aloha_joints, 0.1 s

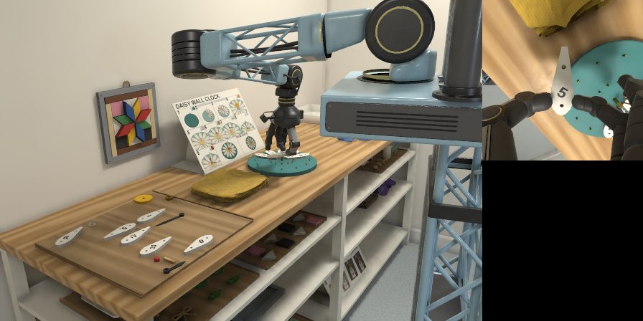R joints -4 95 -74 114 103 77 -64, 440 -440 100, 2 -1 -100, 67 -74 2, 27, tips 0 -27 158, 30 94 176, 0 23 160, -30 95 176. Torso joints 744. Base. Camera 4 1023 583, 37 -87 -32, -93 -38 -3
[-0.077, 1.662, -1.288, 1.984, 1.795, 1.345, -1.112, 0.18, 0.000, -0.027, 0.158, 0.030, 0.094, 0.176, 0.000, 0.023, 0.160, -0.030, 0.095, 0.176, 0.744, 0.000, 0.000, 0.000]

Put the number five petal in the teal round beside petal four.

[0.054, 1.665, -1.305, 1.876, 1.769, 1.330, -0.903, 0.08, 0.000, -0.017, 0.153, 0.030, 0.094, 0.176, 0.000, 0.009, 0.153, -0.030, 0.095, 0.176, 0.744, 0.000, 0.000, 0.000]
